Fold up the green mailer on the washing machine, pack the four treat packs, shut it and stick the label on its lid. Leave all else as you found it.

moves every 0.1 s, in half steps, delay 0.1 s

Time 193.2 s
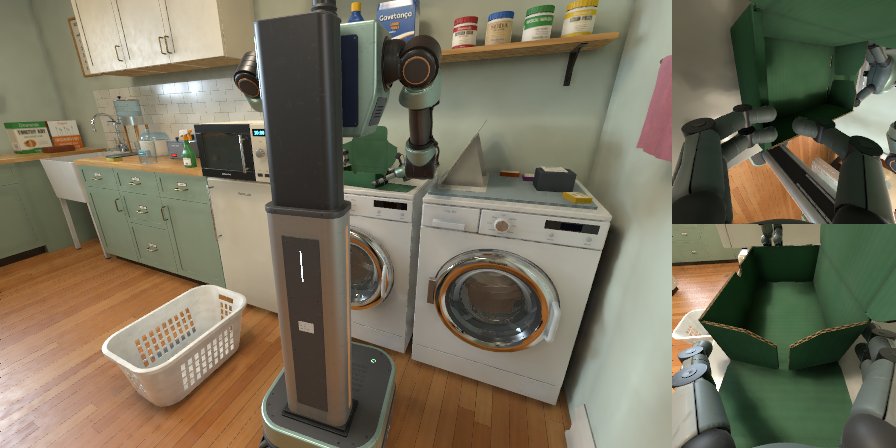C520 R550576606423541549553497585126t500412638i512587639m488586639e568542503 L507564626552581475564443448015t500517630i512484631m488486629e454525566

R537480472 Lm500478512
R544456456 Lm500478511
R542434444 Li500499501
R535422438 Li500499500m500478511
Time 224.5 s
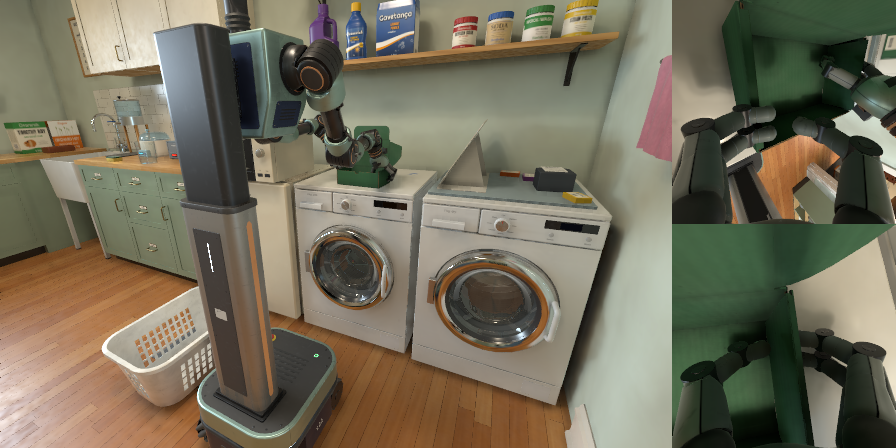C520 R557579616538586535581488442020t500478631i512515630m488515630e504533522 L510563626554581478566443452016t500517630i512484631m488485630e431517575

Rt500506497i500498499m500499499
Rt500511494i500494497m500495496 Lm500474508
Rt500516491i500490495m500491494
Rt500515492i500490495m500490494
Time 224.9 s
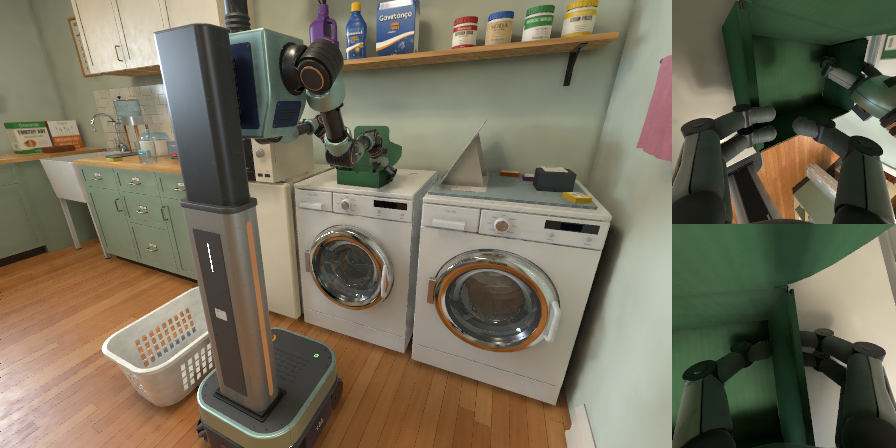C520 R557579616538586535581488442015t500482629i512514629m488514630e504533522 L510563626554581478566443452016t500517630i512484631m488485630e431517575

R500498500501500503500i500490496m500489495
R500498500504500506500t500512493i500490496
R499498502506500508500t500512493i500490496
R499498502507500511500t500513492m500489495
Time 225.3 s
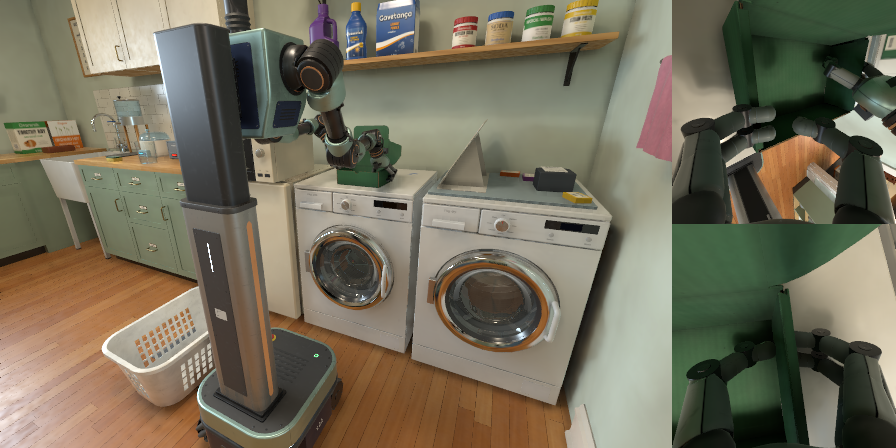C520 R558579615535586537581492442010t500484629i512511629m488512629e505533522 L510563626554581478566443452016t500517630i512484631m488484630e431517575

R497498501507500511500i500491496
R497498503507500511500
R497498503506500513500
R497498503507500511500 Lm500475509
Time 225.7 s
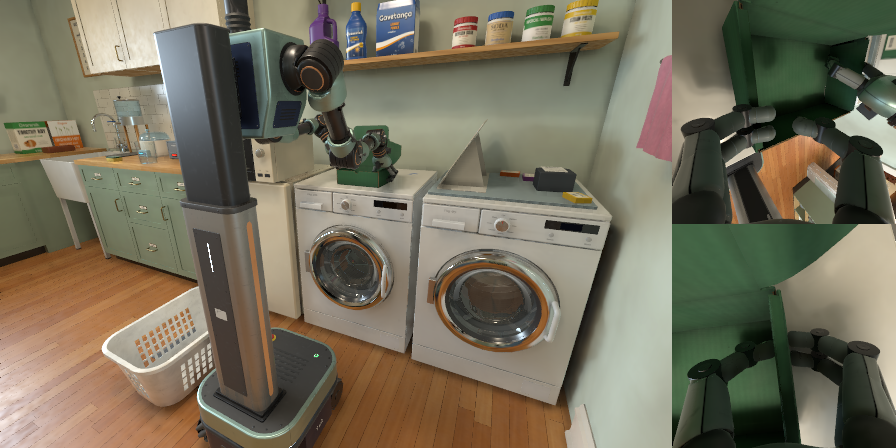C520 R558579615527587541582502442009t500485630i512510629m488512629e508534520 L510563626554581478567443452016t500517630i512484631m488484631e431517575

R497498503506502508500
hold
L496528494m500476509
hold
R497498503503500499500
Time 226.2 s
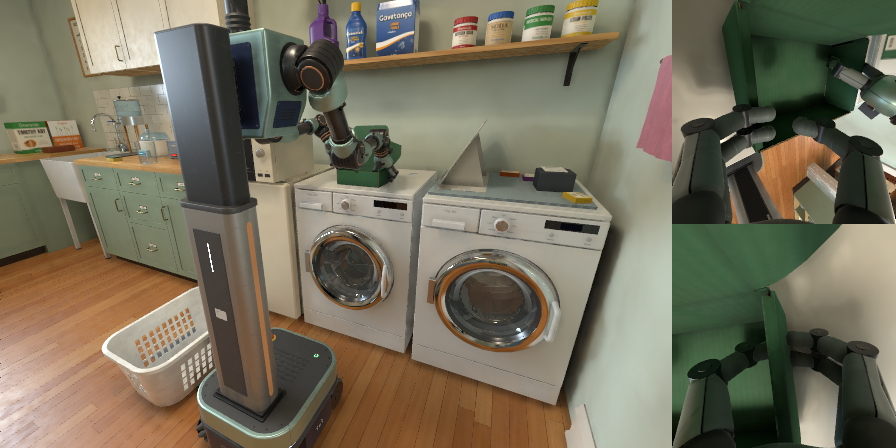C520 R558579615524587543581507442009t500485630i512510629m488512629e509534519 L510563626554581478567443452016t500517630i512484631m488484631e431517575

R496502505506494489500
R494504504511490480500
R494506504518492477500
R494508504524496478500
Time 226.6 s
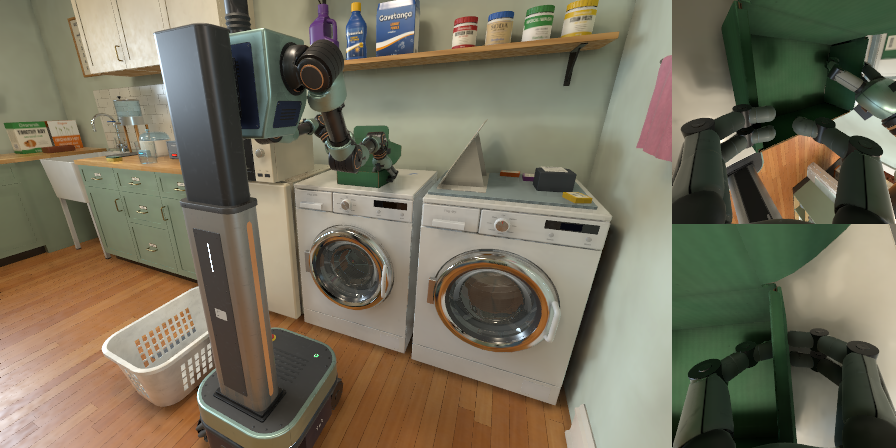C520 R558579616530582549585501447008t500485630i512510629m488511628e507537516 L510563626554581478567443452016t500517630i512484631m488484631e431517575

R493510502527498482500
R493512502528500484500
R493520502523500487500t500510494i500490495 Lm500476509
R493530502518500489500t500509494i500491495m500491497
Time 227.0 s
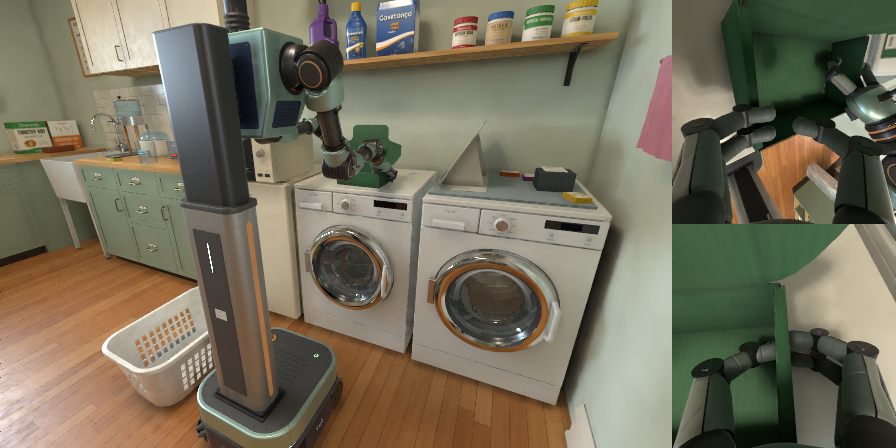C520 R558578616538569562585500447004t500489628i512510630m488511628e502542510 L509562625554581478566443452016t500517630i512484631m488484631e431517575

R495536503
R495538503515498492500 Li500500499
R494536500 Lm500477509
hold
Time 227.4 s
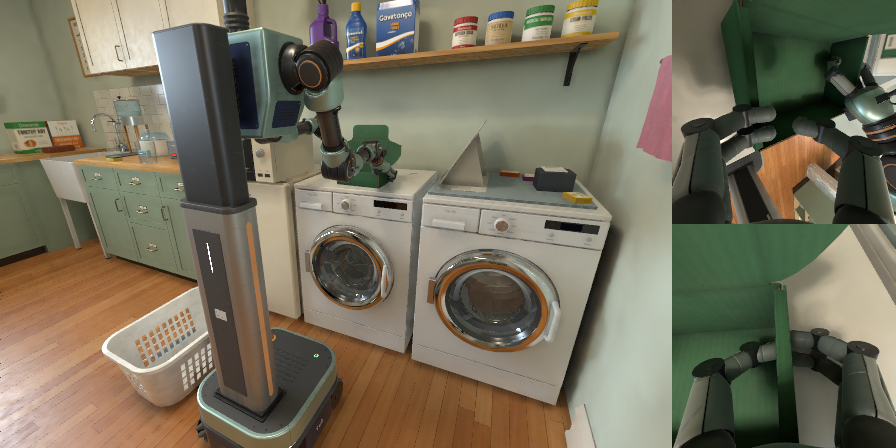C520 R558578616539567563585500447004t500490628i512511630m488512628e501543509 L509562625554581478566443452016t500517630i512484631m488485631e431517575

Ri500490494
hold
hold
R494530500510500495500 L498520499
